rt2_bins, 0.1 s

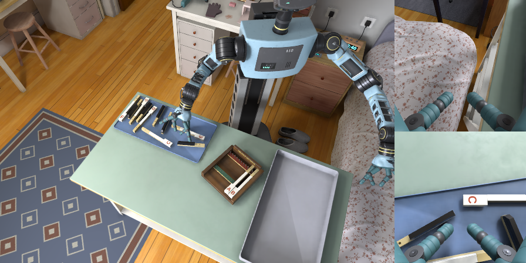R 290 -490 96, 43 -38 -82, -64 -77 2, 112, tips 19 -88 118, 19 88 118, -19 17 131, -19 -17 131. L 662 367 125, 70 -15 -69, -20 -98 1, 112, tips 19 88 119, 19 -88 119, -19 -17 132, -19 17 131. Base. Camera 1061 -457 1254, -55 5 -83, 9 100 0

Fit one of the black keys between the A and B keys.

0 115 115 128 130 130 130 0 128 128 128 128 128 128 128 128 128 128 128 128 128 128 128 128 128 128 0 128 128 128 128 128 128 128 128 128 128 128 128 128 128 128
